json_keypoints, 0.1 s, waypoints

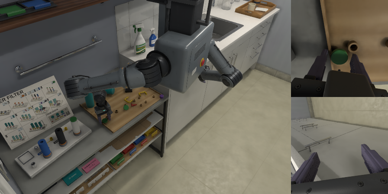R 18 -593 66, -4 -71 -70, -2 70 -71, 94. L 407 202 31, -1 0 -100, -44 -90 0, 54. Base. Camera -387 925 1118, 41 -64 -65, -84 -54 0
{"right": {"points": [23.5, -507.2, 150.2, 19.3, -632.8, 107.0, 17.4, -553.0, 25.6]}, "left": {"points": [408.0, 202.7, 151.2, 391.2, 169.3, 31.4, 423.6, 235.4, 31.0]}, "base": [0.0, 0.0, 0.000]}

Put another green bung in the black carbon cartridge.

{"right": {"points": [23.3, -506.9, 149.5, 19.2, -632.4, 106.3, 17.3, -552.7, 24.9]}, "left": {"points": [408.2, 202.2, 152.0, 400.6, 187.2, 32.0, 415.4, 217.3, 32.0]}, "base": [0.1, 0.0, 0.000]}
